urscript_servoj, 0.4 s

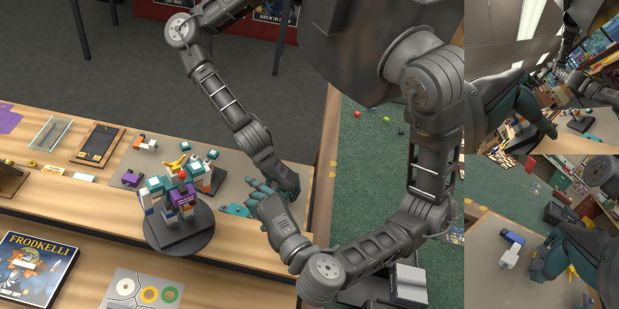R joints 54 21 -109 108 -109 43 139, 180 67 27, 0 0 -100, -61 79 0, 39, tips 15 8 124, 14 81 125, 6 43 65, -10 41 57. L joints -12 19 14 114 109 -91 -75, 354 186 242, 6 -76 -64, -6 64 -76, 72, tips 15 12 123, 15 -106 124, 6 -43 75, -10 -40 67. Torso joints 497. Base. Camera 671 592 979, -34 -57 -75, -89 46 6
servoj([0.9510, 0.3681, -1.9103, 1.8935, -1.9093, 0.7550, 2.4226]) # right
rq_move(151) # right
set_thumb([0.015, 0.008, 0.124]) # right
set_index([0.014, 0.081, 0.125]) # right
set_middle([0.006, 0.043, 0.065]) # right
set_ring([-0.010, 0.041, 0.057]) # right
servoj([-0.2078, 0.3319, 0.2502, 1.9815, 1.9008, -1.5877, -1.3011]) # left
rq_move(64) # left
set_thumb([0.015, 0.012, 0.123]) # left
set_index([0.015, -0.106, 0.124]) # left
set_middle([0.006, -0.043, 0.075]) # left
set_ring([-0.010, -0.040, 0.067]) # left
set_torso([0.497])
set_base([0.000, 0.000, 0.0000])

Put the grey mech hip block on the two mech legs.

servoj([1.0973, 0.5135, -1.8341, 2.0653, -1.7476, 0.8443, 2.3799]) # right
rq_move(189) # right
set_thumb([0.016, 0.027, 0.123]) # right
set_index([0.016, 0.063, 0.123]) # right
set_middle([0.006, 0.044, 0.063]) # right
set_ring([-0.010, 0.042, 0.056]) # right
set_index([0.016, -0.106, 0.124]) # left
set_middle([0.006, -0.043, 0.074]) # left
